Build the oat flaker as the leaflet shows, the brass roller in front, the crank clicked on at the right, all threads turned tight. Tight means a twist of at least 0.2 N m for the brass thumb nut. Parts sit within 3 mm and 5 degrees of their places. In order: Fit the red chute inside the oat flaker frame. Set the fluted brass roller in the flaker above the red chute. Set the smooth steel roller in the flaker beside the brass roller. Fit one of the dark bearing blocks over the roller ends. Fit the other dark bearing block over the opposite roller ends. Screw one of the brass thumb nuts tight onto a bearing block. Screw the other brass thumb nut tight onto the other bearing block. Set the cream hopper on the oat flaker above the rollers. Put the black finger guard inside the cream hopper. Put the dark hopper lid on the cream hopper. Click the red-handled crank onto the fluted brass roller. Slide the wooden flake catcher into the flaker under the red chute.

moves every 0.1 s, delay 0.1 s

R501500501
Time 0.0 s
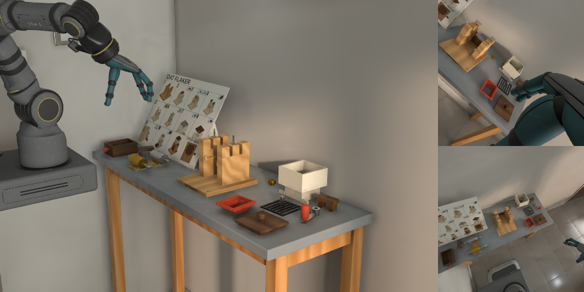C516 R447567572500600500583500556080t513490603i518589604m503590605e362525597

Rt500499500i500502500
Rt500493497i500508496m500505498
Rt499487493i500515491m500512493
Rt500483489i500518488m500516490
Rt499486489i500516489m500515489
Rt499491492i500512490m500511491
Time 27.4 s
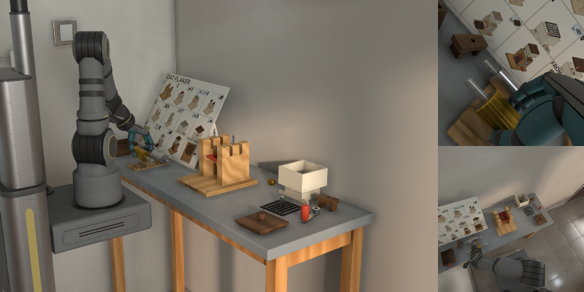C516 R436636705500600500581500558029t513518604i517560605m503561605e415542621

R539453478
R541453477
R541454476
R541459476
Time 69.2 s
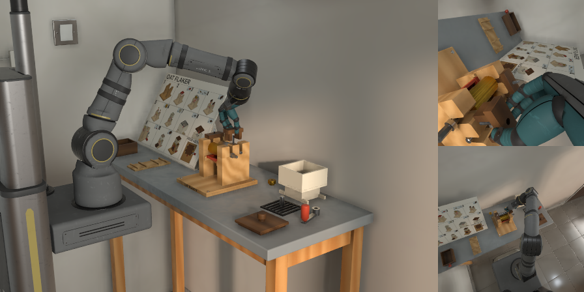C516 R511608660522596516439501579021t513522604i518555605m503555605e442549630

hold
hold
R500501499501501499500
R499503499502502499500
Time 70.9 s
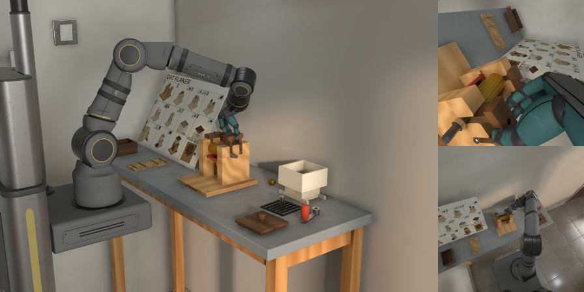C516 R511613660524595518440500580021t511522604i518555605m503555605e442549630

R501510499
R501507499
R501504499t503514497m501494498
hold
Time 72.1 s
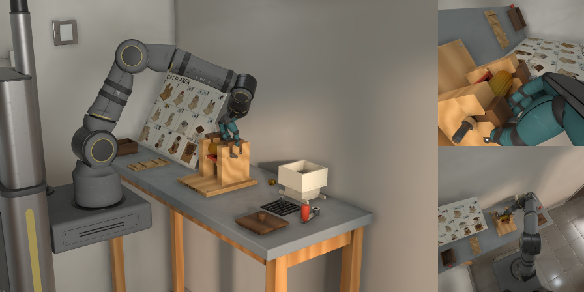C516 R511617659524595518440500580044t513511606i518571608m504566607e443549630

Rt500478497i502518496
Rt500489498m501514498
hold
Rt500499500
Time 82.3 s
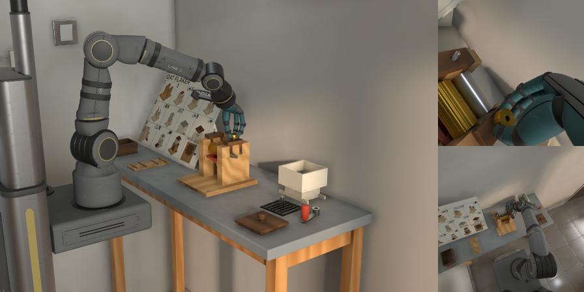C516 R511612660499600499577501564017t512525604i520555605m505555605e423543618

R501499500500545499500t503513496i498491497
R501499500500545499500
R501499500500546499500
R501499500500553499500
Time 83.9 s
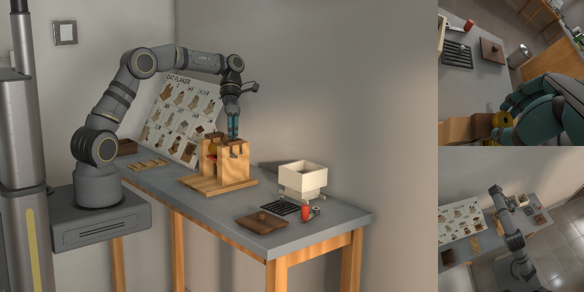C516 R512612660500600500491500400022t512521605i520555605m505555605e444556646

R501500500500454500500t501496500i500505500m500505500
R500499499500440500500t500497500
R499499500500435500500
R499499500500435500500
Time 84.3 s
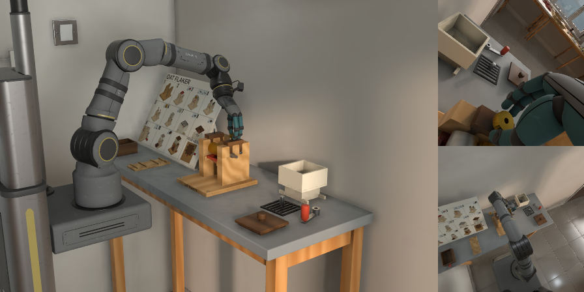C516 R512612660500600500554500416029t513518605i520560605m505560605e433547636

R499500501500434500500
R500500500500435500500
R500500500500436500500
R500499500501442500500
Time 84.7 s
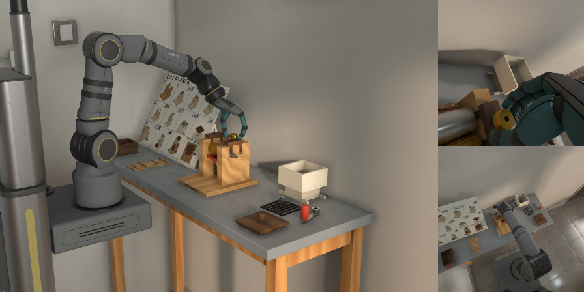C516 R511612660499600499599501484030t513517605i520560605m505560605e423543621

R500499499501449500500t500501500
R501499498501454500500
R502499498501456500500
R502499499501456500500
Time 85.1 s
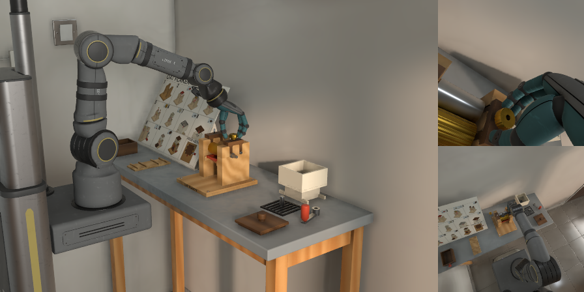C516 R511612660499600499590501544029t513518605i520560605m505560605e421543616

R502499500501455500500
R501499500501449500500
R501499500501442499500
R502499501501437499500
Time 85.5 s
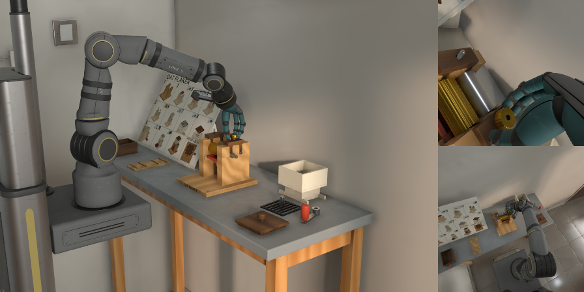C516 R511612660499600499546501589029t513518605i520560605m505560605e428544623

R502499501501435500500
R501500500501434501500
R500501499501434501500e553531526
R500501499500434502500
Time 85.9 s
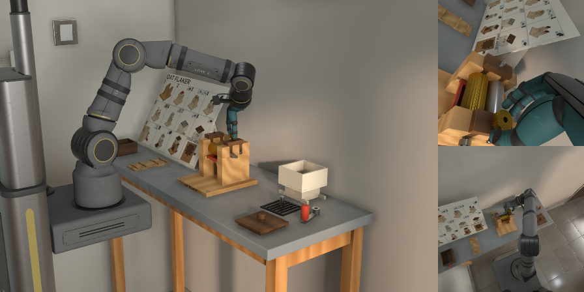C516 R512611660501600500466500594029t513518605i520560605m505560605e446552634

R500501499499438502500t500503500i500498500m500497500
R500501499499457502500t500506500i500496500m500495500
R500501498500479501500i500496500
Rt499505500i500496500m501495500
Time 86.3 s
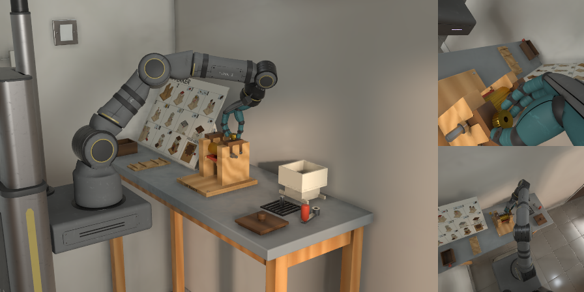C516 R512612660500600500420500560021t513522605i520557605m505556605e457561638

R500500499500503500500t499500500i500496500m501500500
R500500500499523500500i500495500
R500500500500545500500t501506499i500499500m500497499
R500500500500560500500t501512497i500497499m499494498
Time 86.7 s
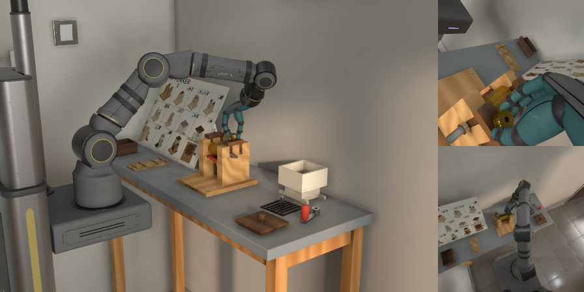C516 R512612660500600500437501578020t512522605i520554606m506556606e453557636

R500500500500565500500t502514496i499496498m499493497
R500500500500565500500t502514496i499495498m499493498
R500499500500565500500t502515495i499494498m500492497
R500499500500564500500t502517495i499493498
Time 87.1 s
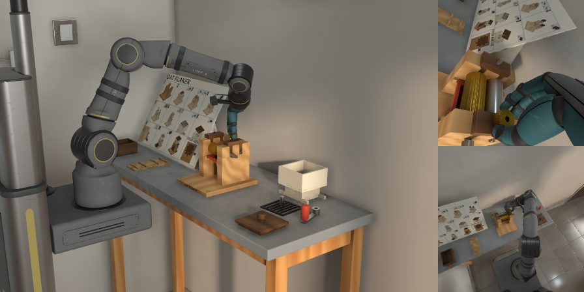C516 R511612660500600499515501599018t513525604i520555605m505555605e435546628

R500500499500563500500t502516495
R500500500500556499500
R501500500500549499500m500491497
R501499500500545499500
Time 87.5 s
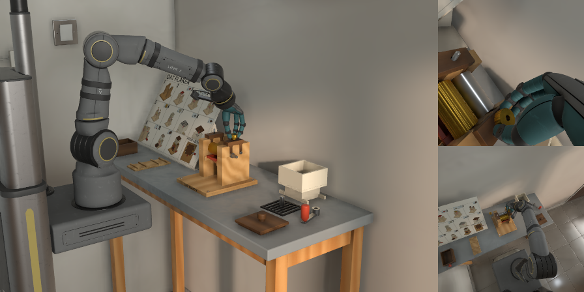C516 R511612660499600500577501563017t513526604i521555605m505556605e423543617

R501499501500544499500
R501499501499544499500
R502499500499546499500
R502499500499552499500
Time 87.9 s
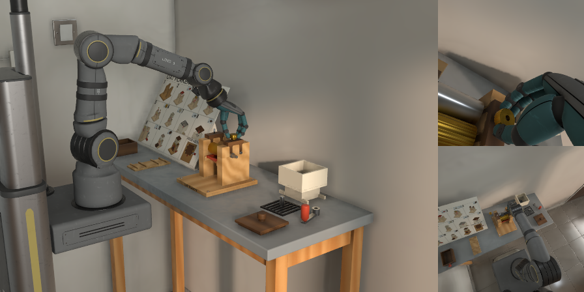C516 R511612660499600501599501512017t512526604i521555605m506556605e420542618

R502499499499560499500
R503499499498565500500
R503499499498566500500
R502499499498566500500e532517548
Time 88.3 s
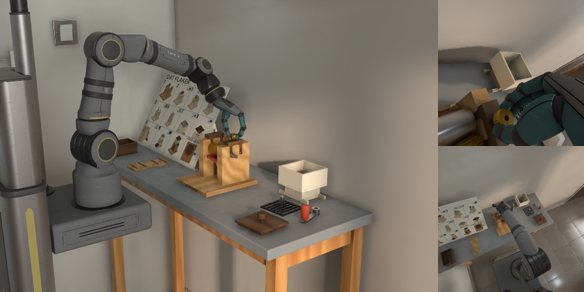C516 R512612660499600501579501439017t513525604i520554605m506555605e428544629

R502499499499566500500
R501499498499566500500
R501499498499562500500t502513497i499495499m499494498
R501499498499542500500t501504499i500498499m500498499
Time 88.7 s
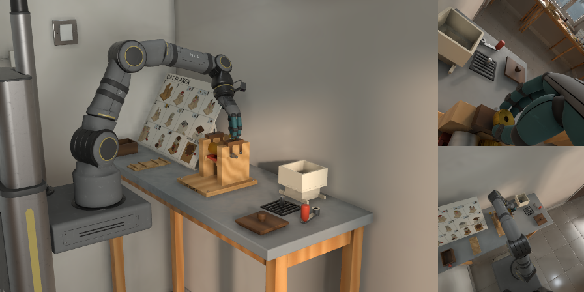C516 R512612660500600501508501400018t513524605i520554605m505555605e441553645

R501500499499520500500t500500499i500501500m500501500
Rt500499500i500502500m501501500
Rt500499500i500503500m500502500
Rt500499500i500503500m500503500
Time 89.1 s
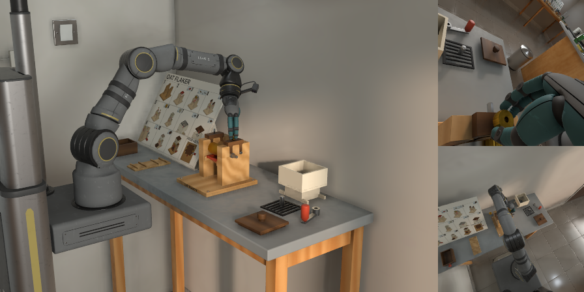C516 R512612660501600500491500400022t513521605i521556605m506556605e444556647

R501499499500500501500t501496500i500504500m500505500
Rt500496500
Rm500502500
R500500500500497500500t500499500
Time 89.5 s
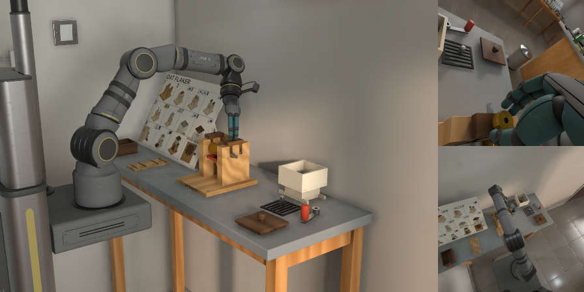C516 R512612660500600500491500400030t513518605i521560605m506561605e445557647

R500500500500477500500
R500500500500455500500
R499499500500440500500
R499499500500436500500
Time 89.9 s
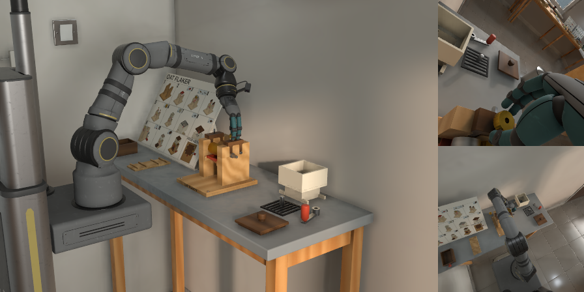C516 R512612660500600500535500406030t513518605i521560605m506561605e436550641

R500499500500435500500
R500500500500434500500
R500500500501434500500
R499500499501436500500
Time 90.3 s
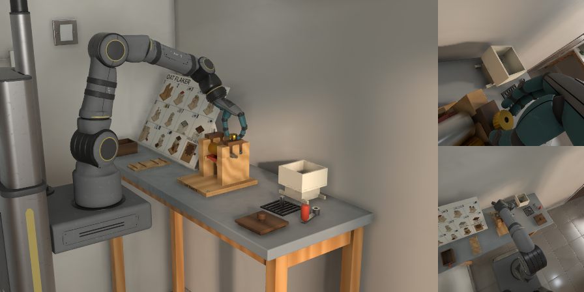C516 R512612661499600499593501464030t513518605i521560605m506561605e425543624

R500499499501442500500
R500499499501449500500
R502499499501454500500
R502499498501456500500
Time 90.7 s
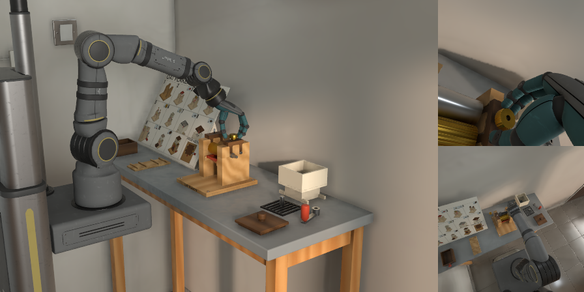C516 R511612660499600499595501532030t513518605i521560605m506561605e420542617

R502499499501457500500
R502499499501455500500
R501499500501449500500
R502498500501442500500
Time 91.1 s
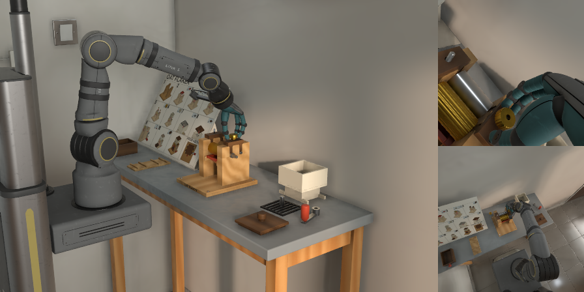C516 R511612660499600499562502578030t513518605i521560605m506561605e425543620

R502498500502437499500
R502499500502435500500
R501500500501434501500
R501501500500434501500
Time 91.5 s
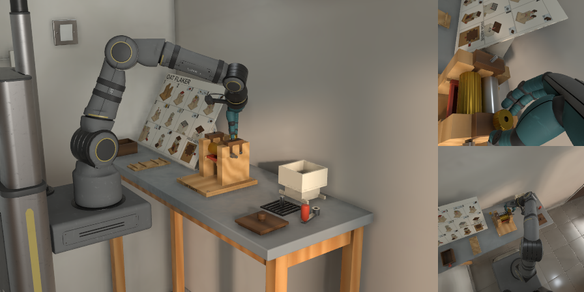C516 R512612660501600500486501599030t513518605i521560605m506561605e441549632

R500501499500434501500e549535521
R500501499500438501500t500504500i499498501m500497500
R500501499500458502500t500506500i499496501m500494500
R500501499499480501500t500506500i500495500
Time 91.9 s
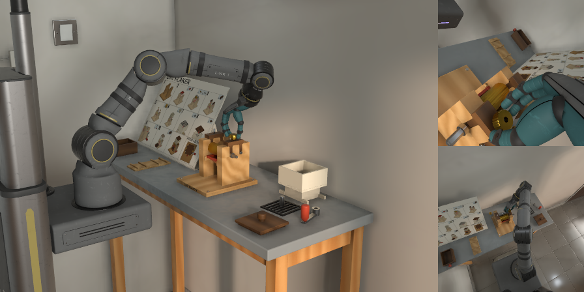C516 R512612660501600500423500563025t513521605i520559606m506558606e456560638

Rt500505500i500493500m500494500
R500500499500503500500t500501499i500498499m500499499
R500500499500523500500t500507498i499496499m500496498
R500500499500545500500t501514496i499494498m499494497
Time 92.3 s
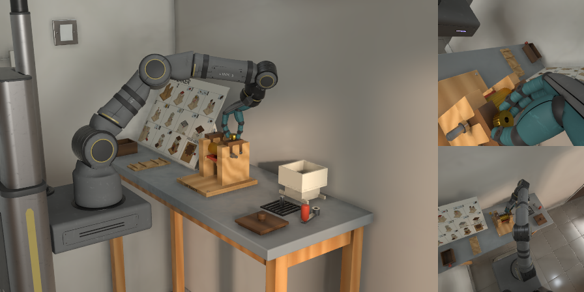C516 R512612660500600500425500566020t513523604i520555605m506556605e456560638

R500499500500560500500t502515496i499493498m499492497
R500499500500565500500t502515495i499492497
R500499500500565500500m500492497
R500499500501565500500t501515495m500491497
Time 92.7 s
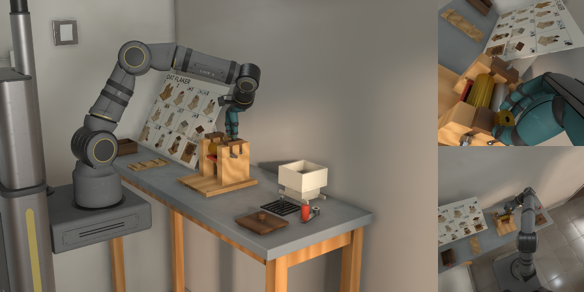C516 R511612660500600499494501600017t513524604i520554605m505555605e440548631

R501499500500563500500
R501500499500561500500
R501500499500555500500
R501499499500549499500
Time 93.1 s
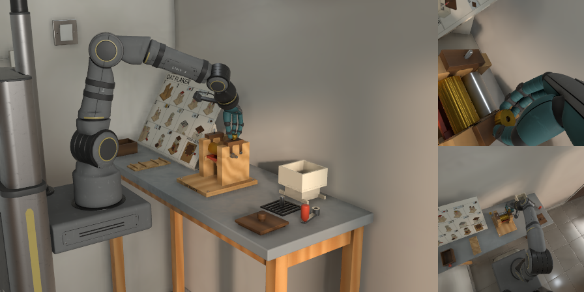C516 R511612660499600500566501575017t513525604i521554605m506556605e424543619

R501499500500545499500
R501499500499544499500
R501499500499544499500
R502499499499546499500
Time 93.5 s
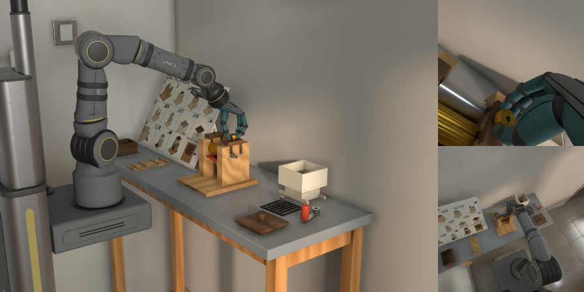C516 R511612661499600500596501528017t513525604i521554605m506556605e420542616

R502499499499552499500
R502499498499559499500
R502499498499564499500
R502499498498566500500
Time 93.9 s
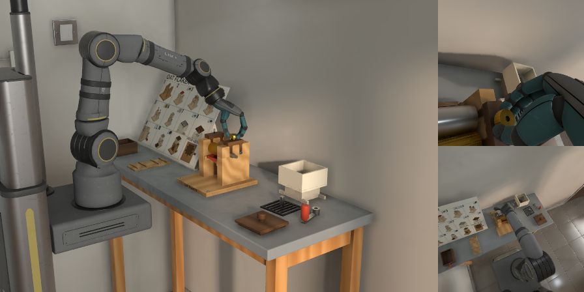C516 R512612661500600501591501459017t514525604i521554605m506556605e425543625

R502499498499566500500e532516549
R501499498499566500500
R501499498499566500500
R500499498499563500500t500513497i499494499m500494498
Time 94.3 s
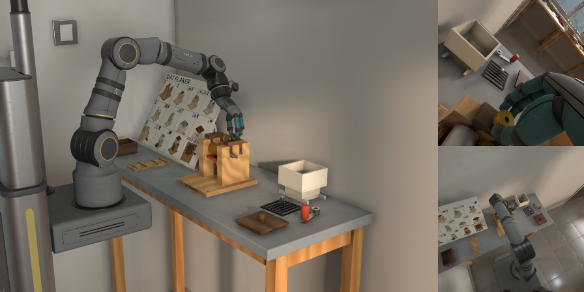C516 R512612660500600501529501404017t514524604i520553605m506554605e437551642

R500499499499544500500t500505499i499498500m500498499
R500499499500522500500t501500500i500501500m500501500
Rt500499500i500502500m500501500
R500500499500498500500t500498500m500502500
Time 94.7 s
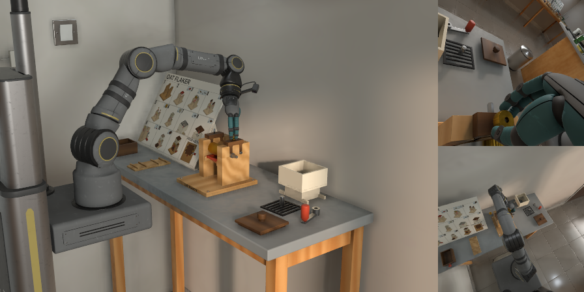C516 R512612660500600500490500400021t514522605i521555605m506556605e444557648

R501500499500479500500t500498500i500502500m500502500
R500500499500457500500t500497500i500503500m500503500
R500499499500441500500
R499499500500435500500m500502500
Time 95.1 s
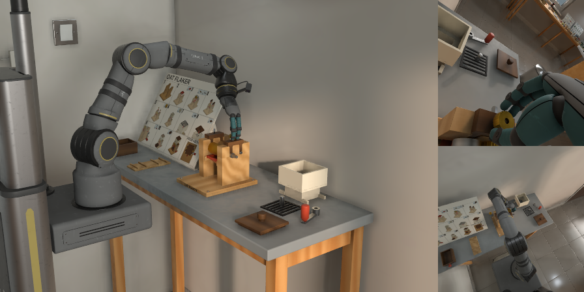C516 R512612660500600500533500406027t513519605i521558605m506559605e436550641

R500499501500434500500i500502500m500502500
R500500501500434500500
R499500500500434500500
R499500500500435500500t499500500i500501500
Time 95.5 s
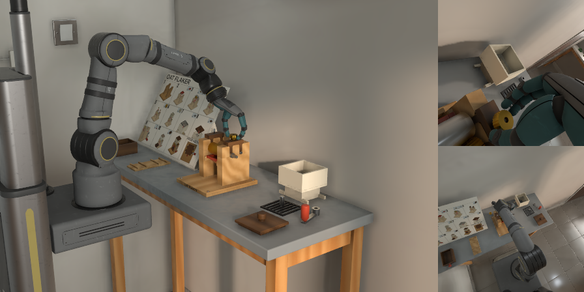C516 R512612660499600500592501462029t513518605i521560605m506561605e425543625

R499499500501442500500
R501499499501449500500
R502499499501455500500
R502499499501457500500
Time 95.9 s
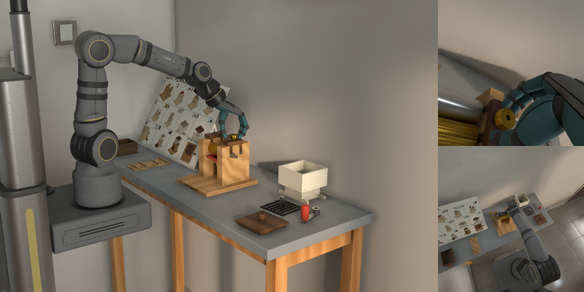C516 R511613660499600499596501529029t513518605i521560605m506561605e421542617

R502499499501457500500
R501499499501456500500
R501499500501451500500
R501499500501445499500
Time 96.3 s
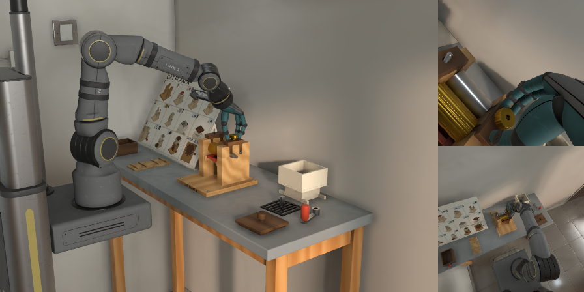C516 R511612660499600499565502576029t513518605i521560605m506561605e425543620

R502499501501440499500
R502499500501436500500
R501500500501435501500
R501501500501434501500e553531527
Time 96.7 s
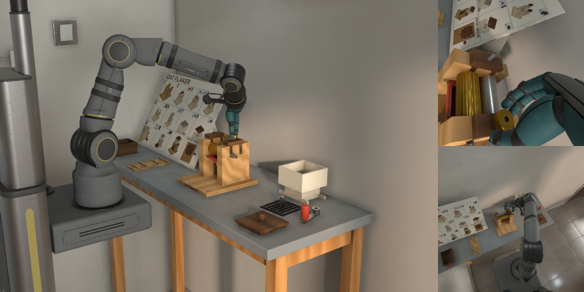C516 R512612660501600499493501600029t513518605i521560605m506561605e440548632

R500501499501434501500
R500501499500434501500t500502500i499499500m500498500
R500501498499451502500t500505500i499495500m500494500
R500501499499474501500t500505500
